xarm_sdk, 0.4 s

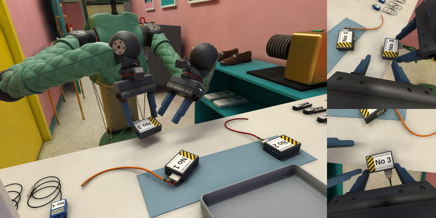R 897 -229 66, 26 3 -97, 12 -99 0, 74. L 938 -161 72, 9 -70 -71, -99 -12 0, 60. Camera 1402 -429 343, -80 43 -42, 50 86 -5
right.set_servo_cartesian([896.5, -228.7, 66.1, 179.8, -15.0, 7.0])
right.set_gripper_position(572)
left.set_servo_cartesian([938.0, -160.8, 71.7, -179.7, -45.0, -83.1])
left.set_gripper_position(460)

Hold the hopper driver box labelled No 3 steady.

right.set_servo_cartesian([893.5, -230.1, 67.4, 179.8, -15.1, 7.0])
right.set_gripper_position(496)
left.set_servo_cartesian([934.9, -162.7, 72.7, -179.9, -45.0, -83.2])
